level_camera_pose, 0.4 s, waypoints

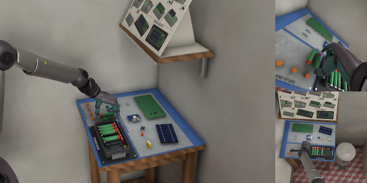R -127 740 1187, 1 100 0, 95 -1 32, 50, tips 15 2 124, 15 91 126, 6 43 74, -10 40 66, -22 39 60. Base. Camera 771, 0 47 89, 100 0 0
R468685547501600500595499532050t500500500i500500500m500500500r500500500l500500500 B500500500

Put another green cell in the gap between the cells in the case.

R468688546501600500595499532050
